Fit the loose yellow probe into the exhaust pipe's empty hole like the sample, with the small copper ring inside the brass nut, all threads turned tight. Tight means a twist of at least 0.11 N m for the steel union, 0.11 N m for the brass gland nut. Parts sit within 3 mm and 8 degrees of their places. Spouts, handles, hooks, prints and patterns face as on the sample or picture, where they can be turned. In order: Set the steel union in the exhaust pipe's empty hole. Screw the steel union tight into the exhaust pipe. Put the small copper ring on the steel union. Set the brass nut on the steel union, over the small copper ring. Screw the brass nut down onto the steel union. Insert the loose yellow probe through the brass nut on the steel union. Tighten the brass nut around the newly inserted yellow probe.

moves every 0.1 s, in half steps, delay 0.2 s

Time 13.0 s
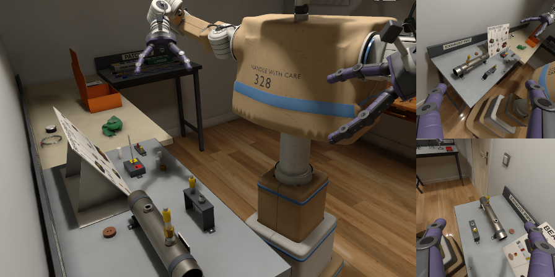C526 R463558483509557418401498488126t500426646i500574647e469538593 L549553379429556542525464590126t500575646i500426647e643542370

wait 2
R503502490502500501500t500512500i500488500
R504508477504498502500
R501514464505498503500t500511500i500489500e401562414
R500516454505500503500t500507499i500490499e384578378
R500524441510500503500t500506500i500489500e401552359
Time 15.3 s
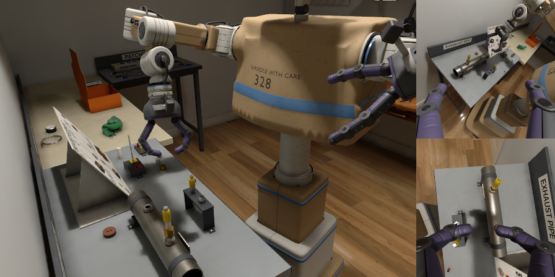C526 R468602428504594466407491464032t500473630i500522630e448529503 L550553379429556542525464590126t500575646i500426647e644542371

R542564532523490504500t500501500i500498500e531506451
R541564534523490504500t500502499i500494498
R539560533521492503500t500499501i500502501
R535556533517494502500
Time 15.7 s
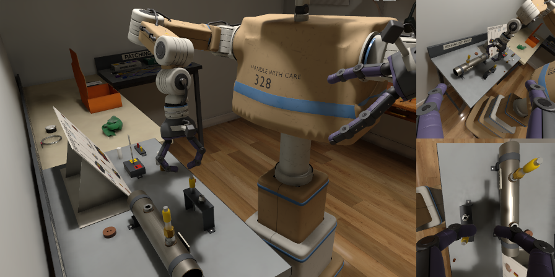C526 R476616433502599483410494457024t500479629i500519630e454530492 L550553379429556542525464590126t500575646i500426647e644542371

R529548530512494502500
R523536524511496501500
R515524518507498499500
R508514511503498499500
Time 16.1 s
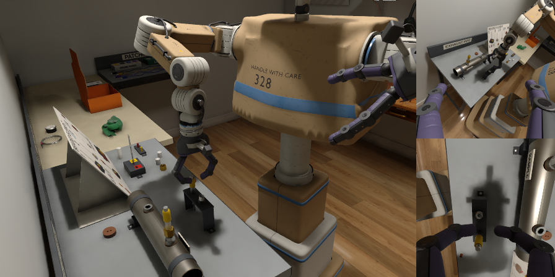C526 R484629440500600496412498452026t500478630i500521631e459536485 L550553379429556542525464590126t500575646i500426647e644542371

R503504506
hold
hold
hold
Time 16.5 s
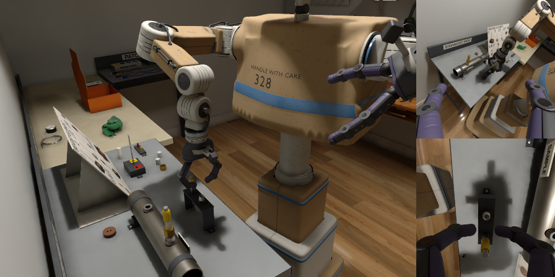C526 R486633442500600500413500450027t500478630i500521631e460538483 L550553379429556542525464590126t500575646i500426647e644542371

hold
hold
R499496506
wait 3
R499514502
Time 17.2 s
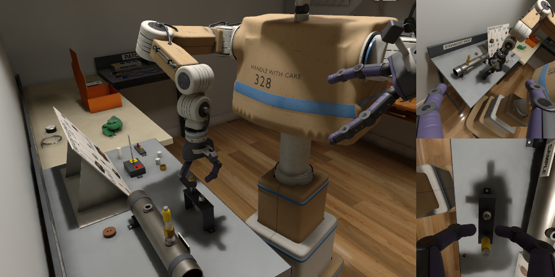C526 R486633442500600500413500450027t500478630i500521631e460538483 L550553379429556542525464590126t500575646i500426647e644542371

R498532499502500501500
R498552499
R499564502
R500552504
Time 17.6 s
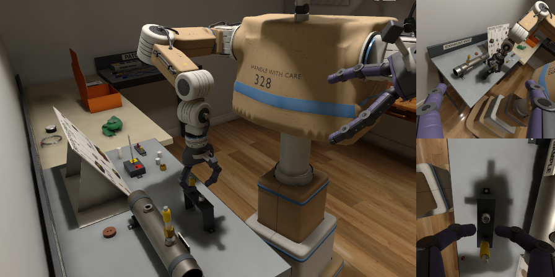C526 R486637442500600501413500450027t500478630i500521631e460540482 L550553379429556542525464590126t500575646i500426647e644542371

R500532504
R501514503
hold
hold
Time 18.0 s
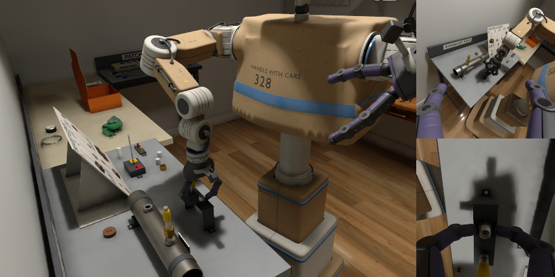C526 R485647442500600501413500450027t500478630i500521631e461548480 L550553379429556542525464590126t500575646i500426647e644542371

hold
Rt500506500i500495500
hold
Ri500495500
R501498503500502500500t500503500i500495500
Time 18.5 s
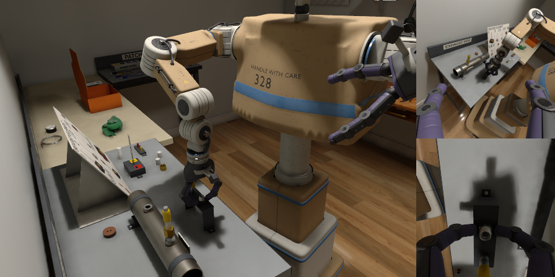C526 R485648442500600501413500450022t500481630i500519631e462549480 L550553379429556542525464590126t500575646i500426647e644542371

Rt500498499i500499499
R500494504t500505496i500489494
R500482504t500512492i500480487
R496466503t500516490i500476483
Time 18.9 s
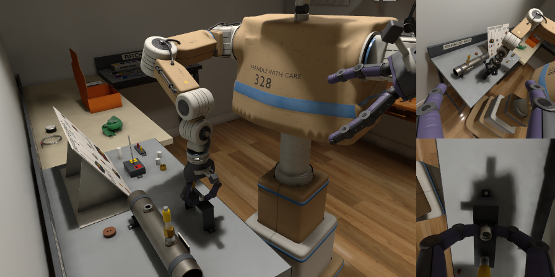C526 R486648442500600501413500451017t500483630i500516631e462549480 L550553379429556542525464590126t500575646i500426647e644542371

R481450497500512500500t500514492i500478486
R461440492500526500500t500515492
R437446486498546499500t500514492i500478487
R418456478499564502500t500513493i500479488
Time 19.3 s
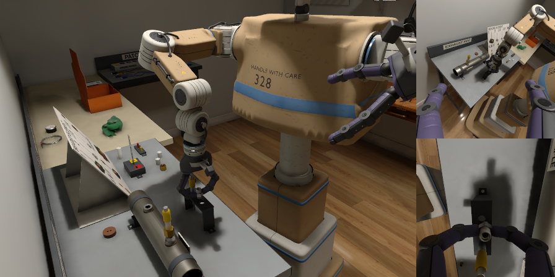C526 R483640441500600501410500456014t500484629i500514629e461544481 L550553379429556543525464590126t500575646i500426647e644542371

R409466478500572500500t500512493i500480488
R408474477500574500500t500511494i500482489e507488495
R409480478499576502500t500510494i500483490
R420482479499570502500t500509495i500485491
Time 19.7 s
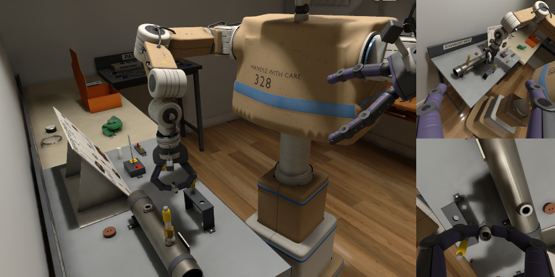C526 R465632436501600500400501502013t500484629i500514630e458540485 L550553379429556542525464590126t500575646i500426647e644542371

R441488486499554502500i500485492
R463492493499536502500t500508496i500486492
R483494498499518502500
R496496503
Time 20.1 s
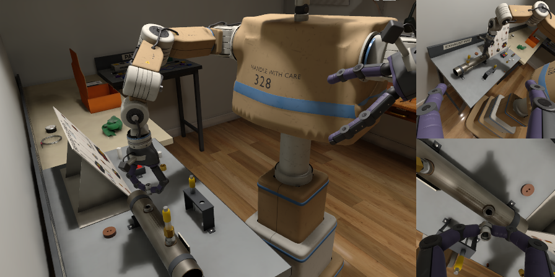C526 R450629431500600500411500546013t500484629i500514630e460541482 L550553379429556542525464590126t500575646i500426647e644542371

Ri500487493
hold
R500498504
hold
R500504504
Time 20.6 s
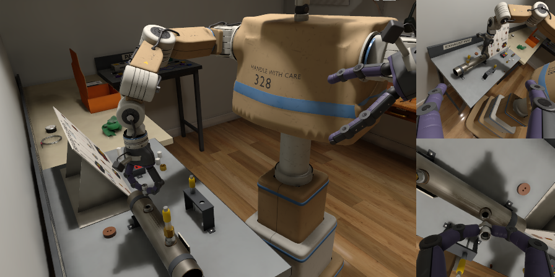C526 R448629431500600500414500551013t500484629i500514630e461541481 L550553379429556542525464590126t500575646i500426647e644542371

R500514504
R500526504
R501536503
R501536503
R502528505
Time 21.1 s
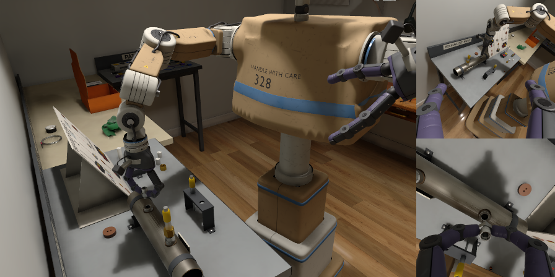C526 R448632431500600500414500550013t500484629i500514630e461543481 L550553379429556542525464590126t500575646i500426647e644542371

R502516505
R502512505
R501506503499508502500
R500500504498520499500
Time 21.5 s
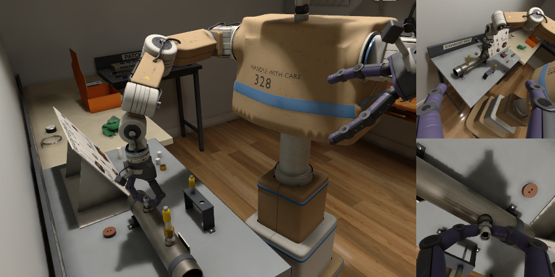C526 R448639431500600500414500550013t500484629i500514630e462548480 L550553379429556542525464590126t500575646i500426647e644542371

R500500504498542499500
R500500504500566500500 L498498504
R502500505500588500500
R502500505500604500500
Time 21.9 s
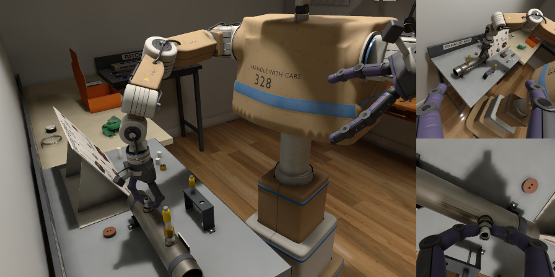C526 R448640431500600500423500563014t500484630i500514630e461549480 L550553379429556542525464590126t500575646i500426647e644542371

R503500504500616500500e508508493
R503500504500618500500
R501498503498618499500t500509495i500486492e504504497
R501500503498620499500e504500497
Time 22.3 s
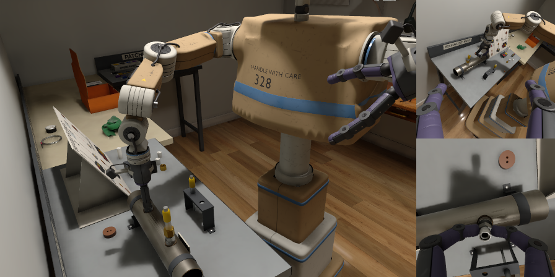C526 R448640431500600500475500597014t500484630i500514630e462552480 L550553379429556542525464590126t500575646i500426647e644542371

R501500503500618500500i500485492
R501498503500620500500e507502492
R501498503499620502500t500509495i500484491
R501498503499618502500e505500496
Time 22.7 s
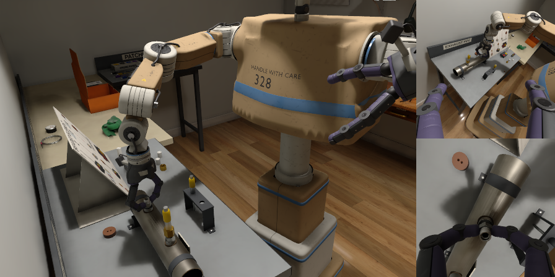C526 R448640431500600500558500582014t500484629i500515630e462552480 L550553379429556542525464590126t500575646i500426647e644542371

R501498503498620499500e506498494
R499498502498618499500e507500492 Le496502500
R499500502500620500500e509504491
R499498502500620500500e508506493
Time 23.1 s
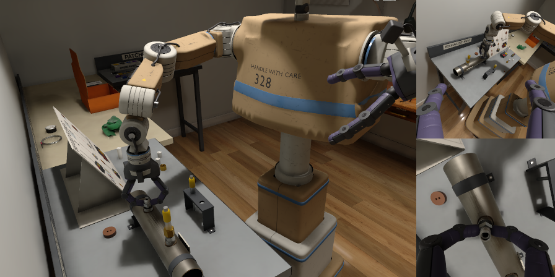C526 R449640431500600500600500496014t500484629i500515630e462552480 L550553379429556543525464590126t500575646i500426647e644541371

R499498502500620500500e510506494
R499498502500622500500e510502494
R498498504499622502500e504502493
R498498504499620502500e503498495
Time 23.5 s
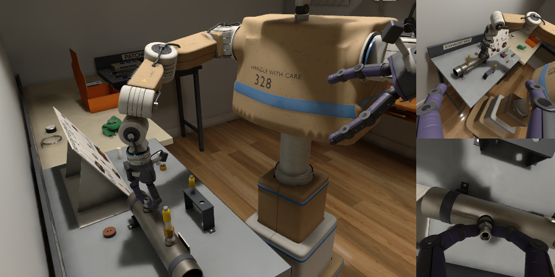C526 R448640431500600500561500421014t500484629i500514630e462552480 L550553379429556542525464590126t500575646i500426647e643542370

R498498504498618499500
R498498504498618499500e504504497
R498498504500620500500e508498493
R500498504500618500500
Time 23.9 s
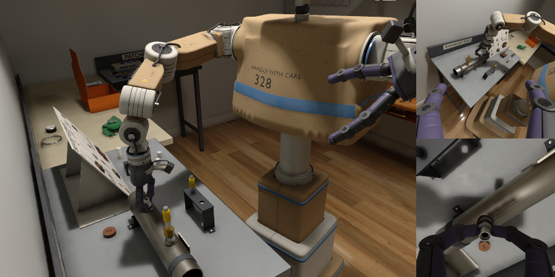C526 R448640431500600500477500403014t500484629i500514630e462553480 L550553379429556542525464590126t500575646i500426647e643542370

R500498504499592502500
R500498504500548500500
hold
hold
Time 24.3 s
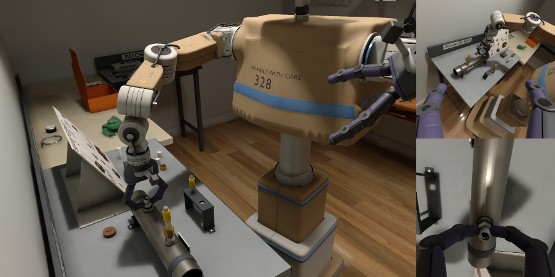C526 R448640431500600500414500449014t500484629i500514630e462553480 L550553379429556542525464590126t500575646i500426647e643542370

R500498504498498499500t500508496i500488494
R500498504498492499500t500503499i500496498
R500498504500478500500t500499500i500501500
R500498504500458500500t500497500i500503500
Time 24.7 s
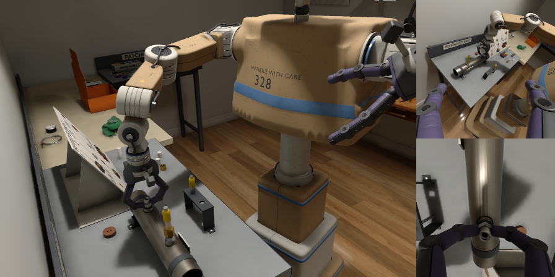C526 R448640431500600500411500454014t500484629i500514630e462554480 L550553379429556542525464590126t500575646i500426647e643542370

R500498504500426500500t500495500i500505500
R500498504500398500500e505480496
R502496505500384500500 Le500496500
R501496507500380500500t500499499
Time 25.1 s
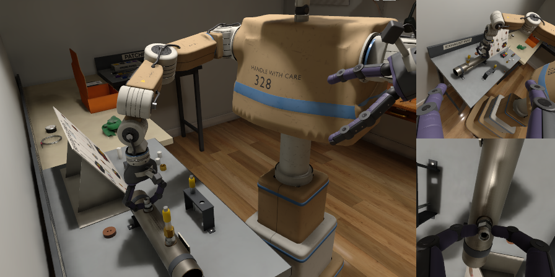C526 R448640430500600500431500428020t500480630i500516630e462553479 L550553378429556543525464590126t500575646i500426647e643542370

R502496505498382499500t500501500i500502500
R502498505500380500500t500500501e505494496
R502498505500382500500i500502501
R501498503500382500500e506506494
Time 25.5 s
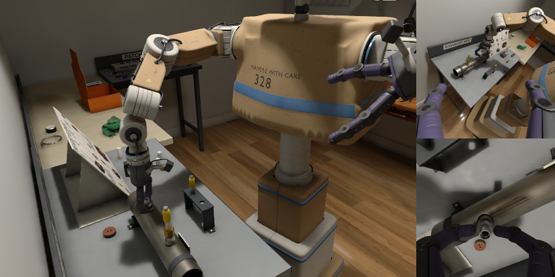C526 R448640431500600500510500400025t500478629i500519630e462547480 L550553379429556542525464590126t500575646i500426647e644542371

R501496503500384500500
R502498505500382500500e504508497
R502496505500382500500
R502498505500382500500e505504496
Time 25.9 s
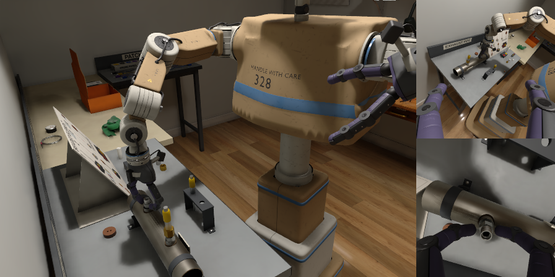C526 R448640430500600500583500444027t500478630i500521631e462546479 L550553379429556542525464590126t500575646i500426647e644542371

R500496504500380500500e506502494
R502498505500384500500e505504496
R500496504500380500500e504506493
R500498504500380500500e506510497
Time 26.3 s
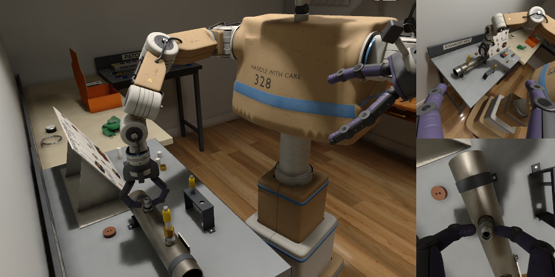C526 R448640431500600500596500527027t500478630i500521631e462546480 L550553379429556542525464590126t500575646i500426647e644542371

R500498504500380500500
R502496505500382500500e505500496
R503494504500382500500e503504495
R502498505500382500500e504506497 Le496496498
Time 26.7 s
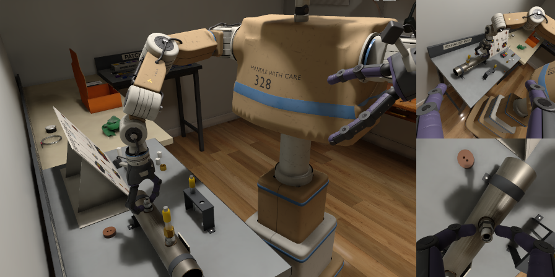C526 R448640431500600500539500592027t500478630i500521631e462546479 L550553379429556542525464590126t500575646i500426647e643542371

R502498505500382500500e505504496
R500498504500382500500e506500494
R500500504500382500500e506500494
R501496503498388499500
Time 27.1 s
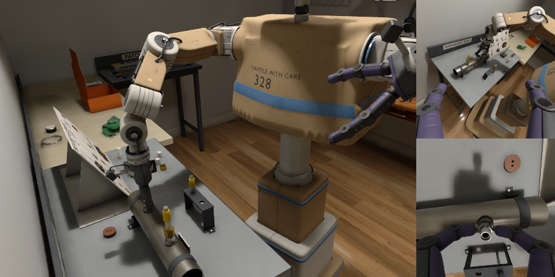C526 R448640431500600500464500593027t500478630i500521631e462546480 L550553379429556543525464590126t500575646i500426647e644541371

R503498504500432500500
R500496504500476500500
hold
R500498504
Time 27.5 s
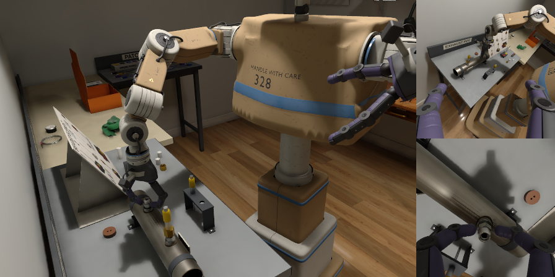C526 R448640431500600500407500536027t500478630i500521631e463544479 L550553379429556542525464590126t500575646i500426647e644542371

hold
hold
R502498505
R503498506
hold
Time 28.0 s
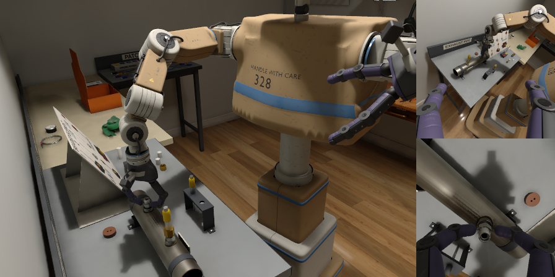C526 R448640431500600500406500534027t500478630i500521631e463544479 L550553379429556542525464590126t500575646i500426647e644542371

hold
hold
R501496503500502500500t500506500i500495500
R501498503500510500500
R502498505500526500500i500495500
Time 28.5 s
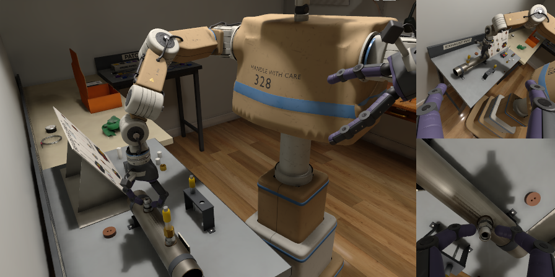C526 R448640431500600500406500535026t500478630i500521631e463544480 L550553379429556542525464590126t500575646i500426647e644542371

R502498505498546499500t500500499i500495500
R500498504498576499500t500501498i500495497
R500498504500602500500t500508494i500485490
R502498505500610500500t500515490i500477483
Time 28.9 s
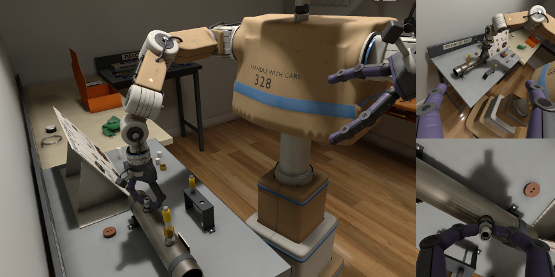C526 R448640431500600500419500558017t500482630i500516631e462545480 L550553379429556542525464590126t500575646i500426647e644542371

R503496504500612500500t500515491i500477484
R503496504500612500500t500516491i500476484
R503496504500616500500t500515492i500476485
R503496504500612500500t500514492i500477485
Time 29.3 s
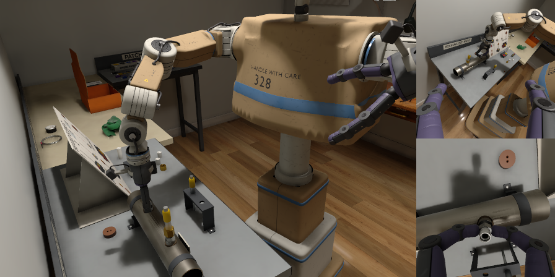C526 R448640431500600500487500599014t500484629i500515630e461549480 L550553379429556542525464590126t500575646i500426647e644542371

R503496504500612500500t500513492i500478486e507504495
R503498504500614500500t500512493i500479487
R503498504500612500500t500511494i500481488e507498495
R503498504500612500500t500510494i500481489
